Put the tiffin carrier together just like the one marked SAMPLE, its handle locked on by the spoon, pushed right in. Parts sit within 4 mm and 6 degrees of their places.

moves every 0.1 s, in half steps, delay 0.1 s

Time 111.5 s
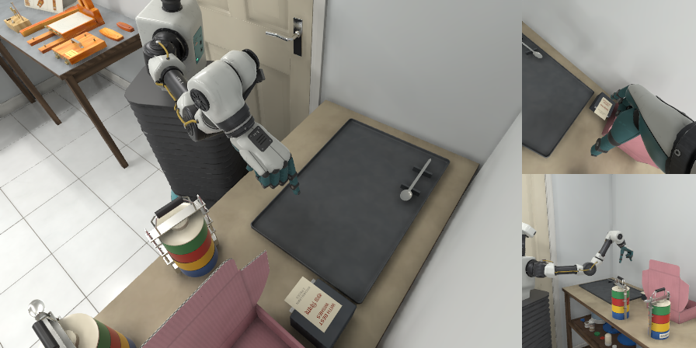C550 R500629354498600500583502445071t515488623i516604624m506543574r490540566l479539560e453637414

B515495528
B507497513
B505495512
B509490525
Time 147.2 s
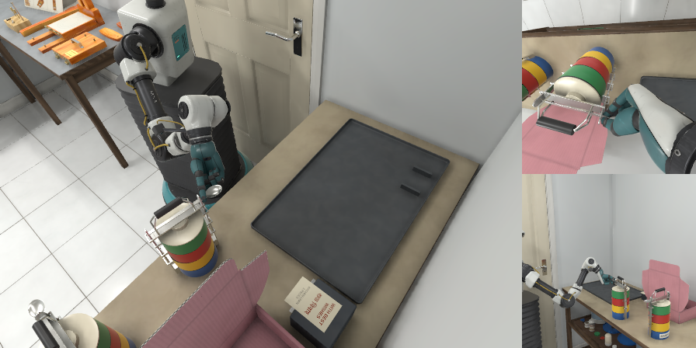C550 R450657364515512402500599512000t516539624i517552625m506545563r490543556l478542551e405684439

hold
Rt501509497i501491496
Rt500503499i500497499
Rt500499500i500501500
Rt500497500i500503500
Rt500495500i499505500
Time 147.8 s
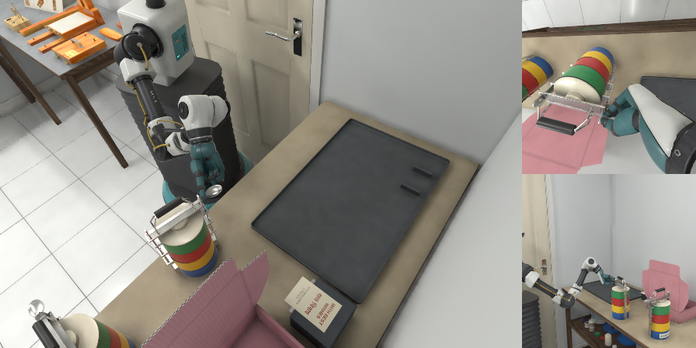C550 R450657364515512402500599512000t515538624i516553625m506545563r490543556l478542551e405684439

Rt500490500i499513500m500498504r500498503l500498504
Rt500492500i499514500m500499504r500497504l500499503
Rt500496500i499513499m500499507r500499505l501498506
Ri499510500m500500504r500499503
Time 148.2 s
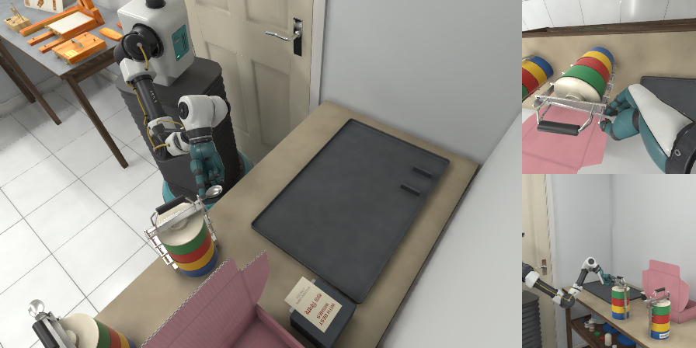C550 R450657364515512402500599512007t515530624i516561625m506544566r490541558l478540553e405684439

Ri499503500m500500502l500500503
Ri500497501m500500502r500500502l500500502
Ri500495501m500500502r500500502l500500502
hold
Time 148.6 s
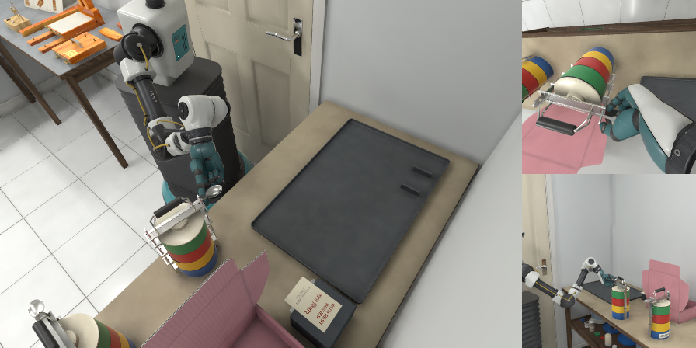C550 R450658364515512402500599512012t515529624i515569625m507544569r490540562l478540557e405684439

Ri500497500m500500502r500500502
R502496505m500500502r500500502l501500501
R512496518m500500502r500500502
R527496535m500500502
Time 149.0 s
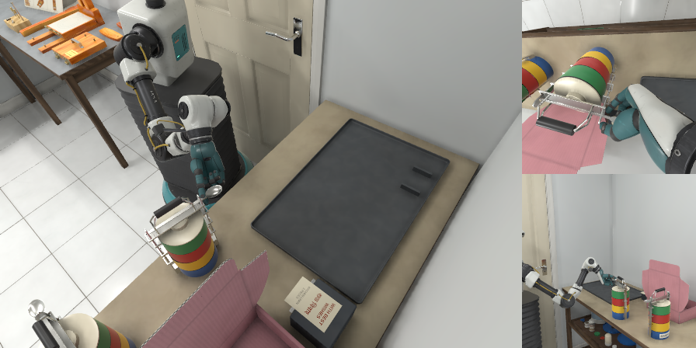C550 R450658364515512402500599512010t515529624i515565625m507543572r490540565l479540559e406684439

R542496546
R549498549
R543510542
R528520531
